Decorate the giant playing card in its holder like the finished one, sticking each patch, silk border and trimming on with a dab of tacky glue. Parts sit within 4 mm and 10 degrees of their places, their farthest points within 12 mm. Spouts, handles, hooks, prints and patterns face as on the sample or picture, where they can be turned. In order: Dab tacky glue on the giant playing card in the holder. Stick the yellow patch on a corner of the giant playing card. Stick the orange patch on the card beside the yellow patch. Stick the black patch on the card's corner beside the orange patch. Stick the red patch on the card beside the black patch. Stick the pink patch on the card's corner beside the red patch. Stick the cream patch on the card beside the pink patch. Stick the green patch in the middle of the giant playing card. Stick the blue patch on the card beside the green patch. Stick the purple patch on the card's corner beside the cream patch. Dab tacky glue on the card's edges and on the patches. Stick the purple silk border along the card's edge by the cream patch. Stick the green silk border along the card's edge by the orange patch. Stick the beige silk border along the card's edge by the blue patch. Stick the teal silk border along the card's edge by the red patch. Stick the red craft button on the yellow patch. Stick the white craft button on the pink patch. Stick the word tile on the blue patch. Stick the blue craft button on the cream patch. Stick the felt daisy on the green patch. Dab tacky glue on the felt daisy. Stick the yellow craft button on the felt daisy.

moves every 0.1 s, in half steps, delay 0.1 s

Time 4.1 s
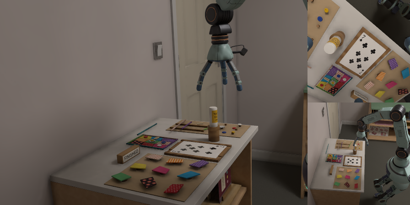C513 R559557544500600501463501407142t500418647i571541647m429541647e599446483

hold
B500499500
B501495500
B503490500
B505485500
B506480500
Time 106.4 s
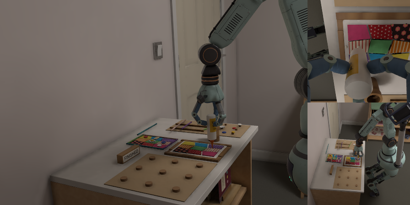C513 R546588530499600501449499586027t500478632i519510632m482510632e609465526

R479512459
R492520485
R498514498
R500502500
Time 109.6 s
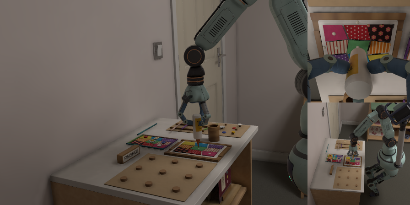C513 R534589538499600501449499586027t500478632i519510632m482510632e599468528

R458482525
R448492529
R444498531
R445506531
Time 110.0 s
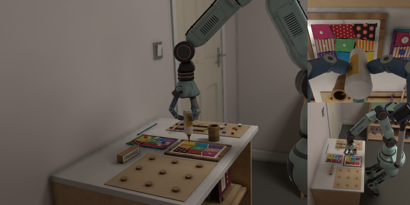C513 R524586543500600501449499586027t500478632i519510632m482510632e593471530

R452514528
R469524518
R485528508
R496518501
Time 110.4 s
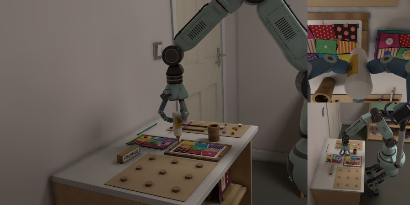C513 R516591548500600501449500586027t500478632i519510632m482510632e585476533

R500504500
R502486500
R504474501i492497495m507498497
R502480500
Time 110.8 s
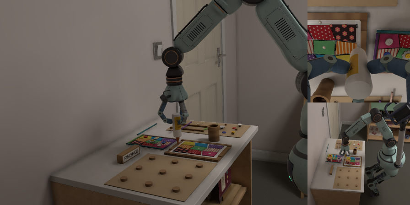C513 R516589548499600501449499586027t500478632i519511632m482510632e586475532

hold
hold
R519494509
R540488515
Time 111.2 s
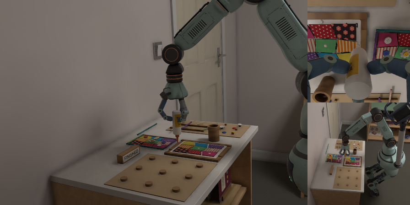C513 R518588548500600501449499586027t500478632i518511632m482510632e588474532

R548496516
R544510516
R527520510
R511522506
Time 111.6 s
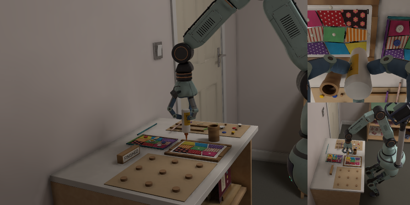C513 R527589551499600501449499586027t500478632i518511632m482510632e593472533

R504514503i493497497
R502502500
R502488498
R507480495
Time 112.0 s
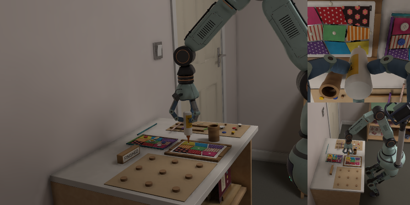C513 R527590552500600501449499586027t500478632i519511632m482510632e593472533

R522478487
R539484479
R548496474
R548510474
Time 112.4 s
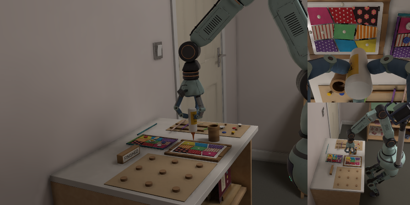C513 R534587548499600501449499586027t500478632i519511632m482510632e600468530

R532520484
R515522494
R502514498
hold
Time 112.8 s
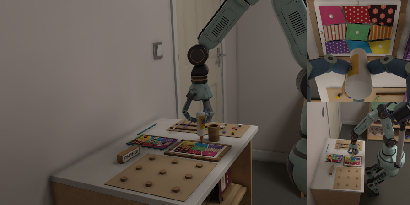C513 R539591545500600501449499586027t500478632i519511632m482510632e601468530

R500488500
R503480504
R512484518
R518496529
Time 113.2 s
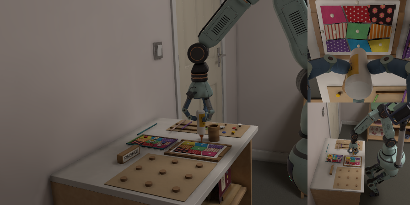C513 R539588546499600501449499586027t500478632i519511632m482510632e602467530

R515514524
R507524511
R502518502
hold
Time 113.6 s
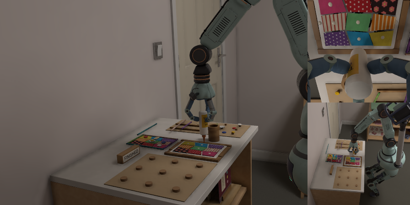C513 R542592550500600501449499586027t500478632i519511632m482510632e602468531

R500488498
R500474498
R500480500
hold
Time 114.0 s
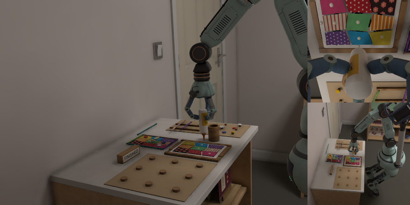C513 R542588550499600501449499586027t500478632i519511632m482510632e604467530

hold
R504482503
R509462509
R519448521
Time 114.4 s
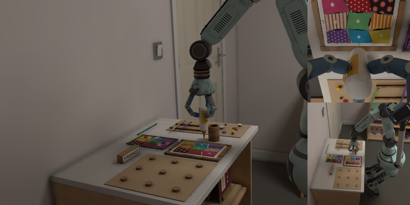C513 R543584551500600501449499586027t500478632i519511632m482510632e607466529

R528444534
R535450541
R539466543
R535496539
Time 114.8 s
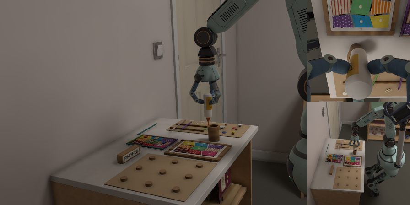C513 R550574559499600501449499586027t500478632i519511632m482510632e616463526

R528528530
R514548516
R505554505
R500548500
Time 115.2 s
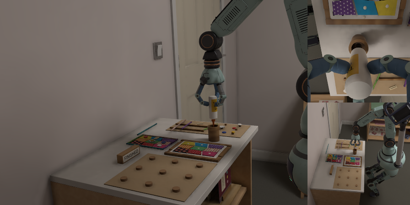C513 R554581563500600500449499586027t500478632i519511632m482510632e614464528

R500538500
R500530500
R500526498
R500516498
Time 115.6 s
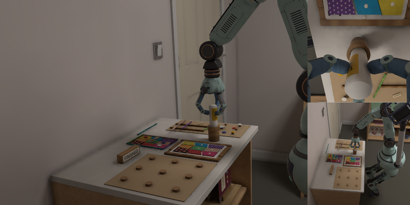C513 R554590563500600501449499586027t500478632i519511632m482510632e607466531

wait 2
Rt500503499i495497497m505498498
Rt500501499i498499499m502499499
Rt500499500i501501500m499501500
Rt500497500i503502500m497502500
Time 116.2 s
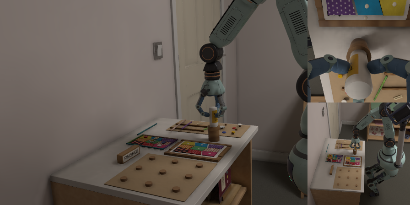C513 R554591563500600501449499586029t500477632i520511632m481511632e607466531

Rt500495501i504503500m496503500
Rt500491501i507504500m492505500
Rt500494500m494504500
Rt500497500i504502500m496502500
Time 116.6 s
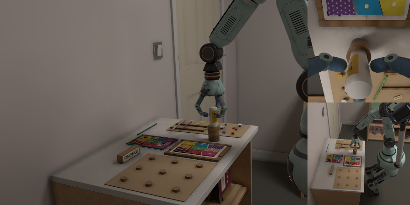C513 R554591563500600501449499586043t500469633i525515632m475515632e607466531

hold
hold
R500478500
R500454500
R500434502500498500500
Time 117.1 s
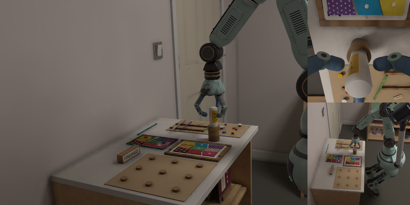C513 R554587563500600501449499586045t500469632i527516632m474515632e610465530

R497426508500496500500
R483454534500488502500
R469494565501480504500
R459530583503474504500
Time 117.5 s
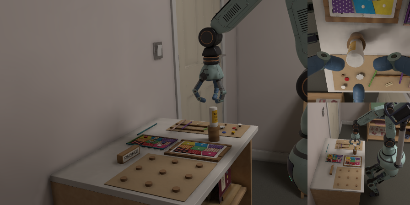C513 R551576568498600501443498582045t500469632i527516632m474515632e611465529

R456548587505472505500
R456556589507470505500
R458558589507470507500
R458558591507470507500
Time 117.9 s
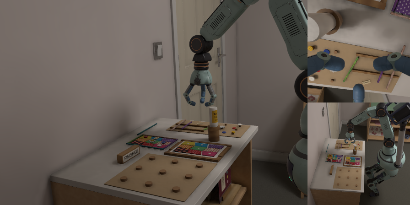C513 R542586587495600503427494568045t500469632i527516632m474515632e597472542

R458558589507472505500
R461556580507474505500
R465554568507478505500
R478548544505486505500
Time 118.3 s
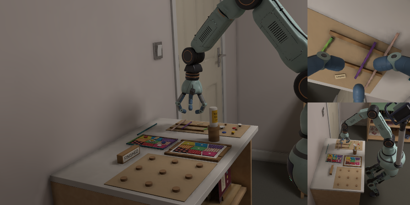C513 R533598605490599506415489552045t500469632i527516632m474515632e587482555

R491544521504492503500
R497526508
hold
hold
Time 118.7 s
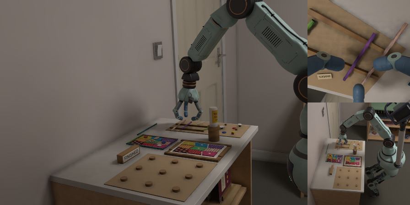C513 R531605610489599507413487547045t500469632i527516632m474515632e584486558

hold
R500504500t500503500i496498500m504498500
R500506500
R498510500t500504500i496498500m504498500
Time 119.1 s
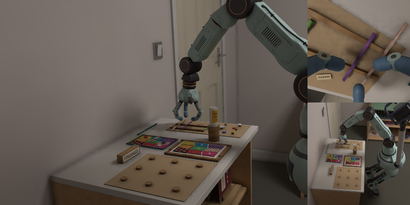C513 R531606610489599507413487547041t500471632i525514632m476514632e584486558

R498512500t500505500i496497500m504498500
R498514502t500505500i496497500m504498500
R498514502t500501500i499499500m501499500
R498514502t500503498i495497497m505497497
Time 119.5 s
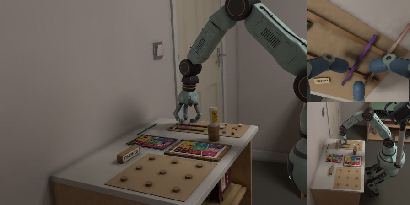C513 R531609610489599507413487547031t500476632i521512632m480512632e583487559

R500514502t500501500i499500500m501499500
R500512502t500503498i494497497m505497497
R498510502t500498501i501501501m499501501
R498508500t500503499i496498498m504498498
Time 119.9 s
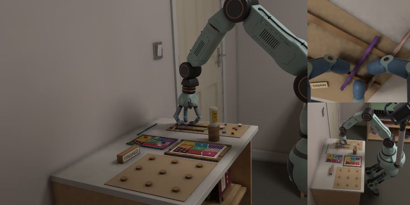C513 R530611610489599507413487547025t500478631i517510631m483510631e581489560

R500508500t500500501i502501502m498501502
R500508500t500500501
R500506500
Rm498501501
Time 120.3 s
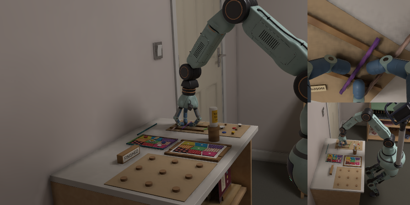C513 R530613610489599507413487547027t500478632i519511632m482511632e581490561

R500502500
hold
hold
Rt500505500i496498500m504498500
hold
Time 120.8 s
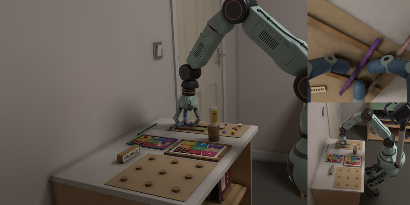C513 R530613610489599507413487547028t500477632i519511632m481511633e581490561

Rt500505500i496498500m504497500
Rt500504500i496497500m504497500
Rt500503500i496497500m504497500
Rt500503500i496497500m504498500
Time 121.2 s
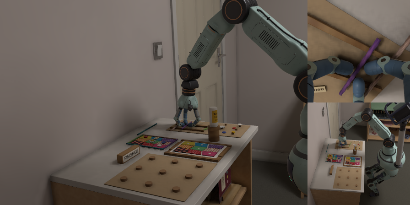C513 R530613610489599507413487547017t500484633i514508633m485508633e581490561

Rt500504500i496498500m505498500
Rt500504500i496498500m505498500
Rt500502500i496498500m505497500
Rt500499500i495497500m505497500
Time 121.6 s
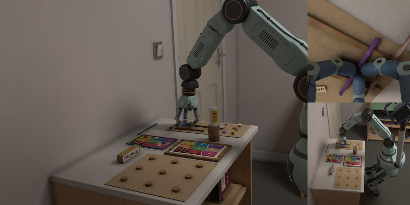C513 R530613610489599507413487547008t500487633i510506633m490506633e581490561

Ri495497499m505496499
Ri495497499m505496499
Rt500503499i498499498m502498498
Rt500504498
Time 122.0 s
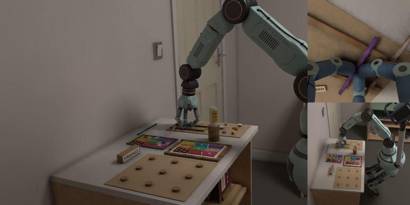C513 R530613610489599507413487547004t500485633i507504634m493504634e581490561

hold
hold
R500484500
R503466494
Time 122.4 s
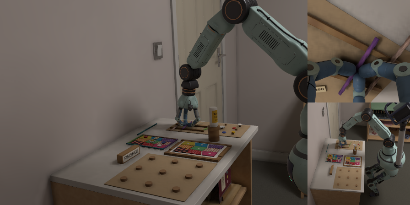C513 R530613610489599507413487547004t500486633i507505633m493505633e581489561

R503446474
R503436448
R501454413
R503480383500500502500
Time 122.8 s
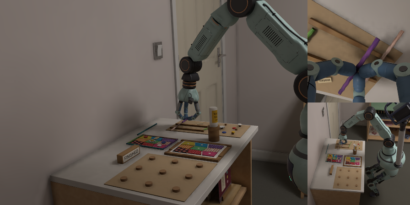C513 R531601602488599508413486547004t500487633i507505633m493505633e587480551

R503496371
R503500371500502502500
R503502371
R505502372
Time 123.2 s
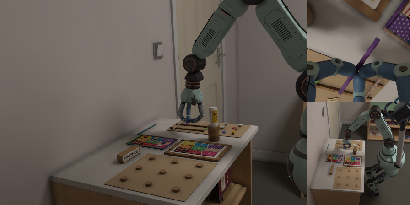C513 R531600578487599508413485548004t500487633i507505633m493505633e591475541

R509500370500500502500
R517500373
R540502380500502502500
R561504391
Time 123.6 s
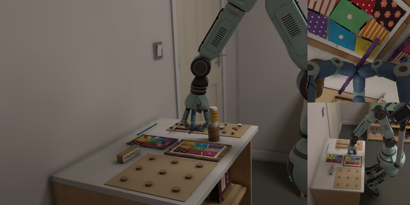C513 R534600547485599509414483548004t500487633i507505633m493505633e598469529

R577514407500502502500
R578526426
R557544453
R527554477
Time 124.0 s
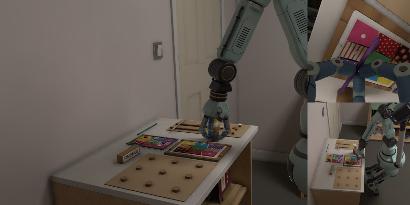C513 R550604529484598510415481549004t500487633i507505633m493505633e602467526

R507546493
R502530498
R502514500
hold
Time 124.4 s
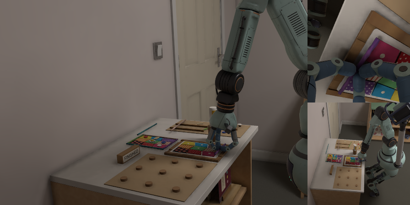C513 R552612527485598509415482549004t500487633i507505633m493505633e595470526

hold
hold
R500500500502496500500
R500500498502494500500
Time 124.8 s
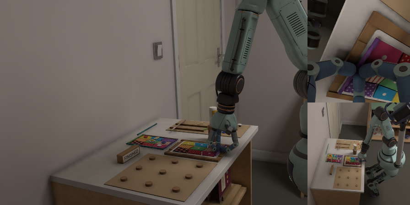C513 R552613527484598509414482548004t500487633i507505633m493505633e595470526

hold
hold
hold
Rt500501499i499499498m501499498
Rt500499499i503501499m497501498
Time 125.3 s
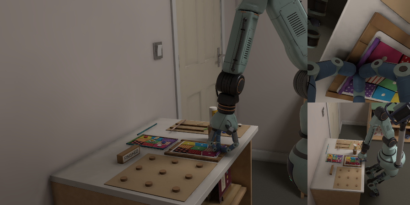C513 R552613526484598509413482547004t500487633i507505633m493505633e595470525

Rt500497500i507503500m494503499
Rt500497500i508503500m493504500
Rt500497501i506503501m494503501
Rt500498500
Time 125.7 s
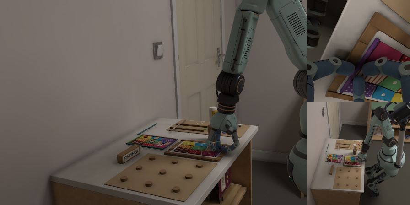C513 R552613526484598509413482547016t500483633i514508632m487508632e595470525

Rt500499500
hold
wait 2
R502488500t500496500i503502500m497502500
R504470501
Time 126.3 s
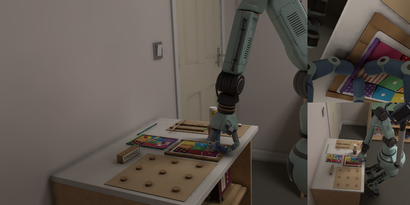C513 R552612526484598509413482547020t500482632i515509633m485509633e596469525

R505446505498504500500t500497500
R506426515496510497500
R506416533492520497500i501500500m499500500
R505414551491528495500
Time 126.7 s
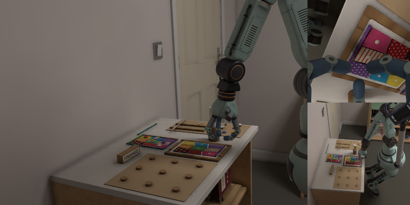C513 R553597530485599508417483554025t500479632i518511633m482511633e613464526

R506418563491534495500
R505424569491538495500
R504432577491540493500
R505444583491540493500
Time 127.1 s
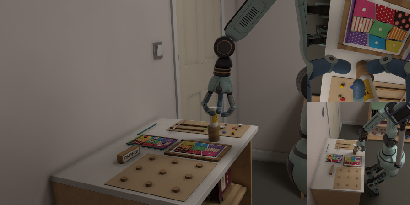C513 R555580545491600504435491575026t500479632i518510633m482510633e624462523

R506460594493540493500
R507476600495540491500
R507492604495540491500
R506502606495540491500
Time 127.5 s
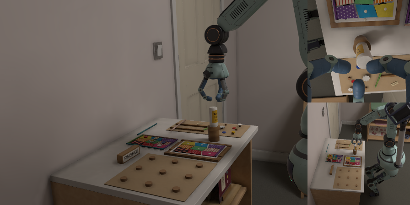C513 R556574566497600499459499591026t500479632i518510633m482510633e618463525

R507518602495540491500
R508534596497540492500
R506552590497540490500
R505568581497540490500
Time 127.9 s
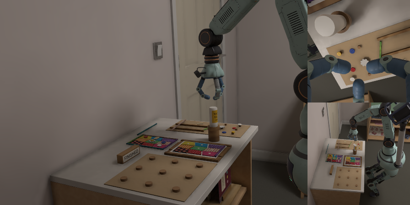C513 R558579585501600496485504599026t500479632i518510633m482510633e609466534

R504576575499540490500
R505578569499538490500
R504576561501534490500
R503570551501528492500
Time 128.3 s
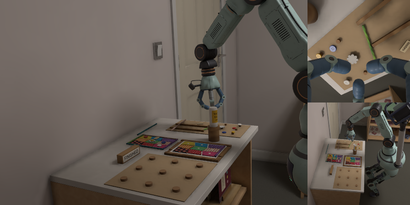C513 R559597602508599492517507598026t500479632i518510633m482510633e594477554

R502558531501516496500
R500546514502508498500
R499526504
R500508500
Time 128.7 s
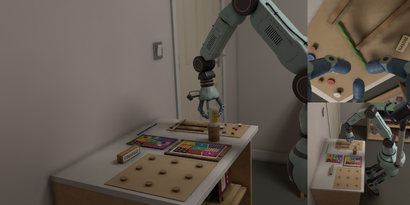C513 R559607606510599491526506596026t500479632i518510633m482510633e590483561

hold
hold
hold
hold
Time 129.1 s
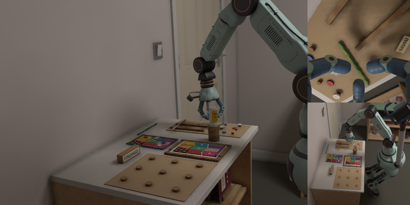C513 R560607606510599492525506597026t500479632i518510633m482510633e590483561

R511508491
R522518483500502500500
R520524484
R511528491
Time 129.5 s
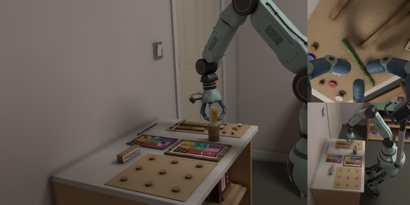C513 R563610604509599492526506596026t500479632i518510633m482510633e590483561

R505530495
R503526496
hold
R502504500
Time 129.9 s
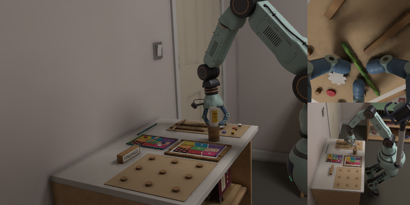C513 R563615603509599492526506596026t500479632i518510632m482510633e589485562

hold
R500502500
Rt500505500i496498501m505497500
hold
Rt500505500
